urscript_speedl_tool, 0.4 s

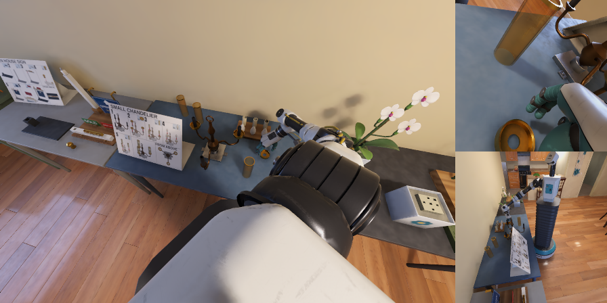R 219 761 488, 0 100 0, -97 0 -25, 68, tips 15 5 124, 24 89 125, 7 88 125, -10 40 66, -21 39 60. Base. Head -44 57. Camera 1547, 0 84 54, 100 0 0

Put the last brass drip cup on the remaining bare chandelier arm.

speedl(in_tool([-0.003, 0.001, 0.064, 0.00, 0.00, 0.00]), a=5)
rq_move(73)
set_thumb([0.000, 0.000, 0.000])
set_index([0.000, 0.000, 0.000])
set_middle([0.000, 0.000, 0.000])
set_ring([0.000, 0.000, 0.000])
set_little([0.000, 0.000, 0.000])
set_base([0.000, 0.000, 0.000])
set_head([0.00, 0.00])
